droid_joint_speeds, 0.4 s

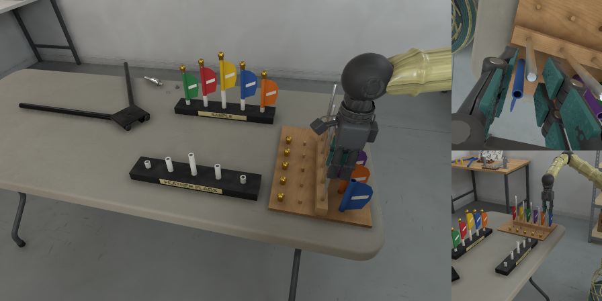R joints 136 66 51 130 106 82 8, 544 -304 910, 0 0 -100, 75 -66 0, 30. Torso joints 495. Camera 235 129 1394, 68 -31 -66, -45 -89 -5

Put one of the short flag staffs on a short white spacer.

[-0.01, 0.00, -0.01, 0.00, -0.01, -0.01, 0.00, 1.00, 0.000]
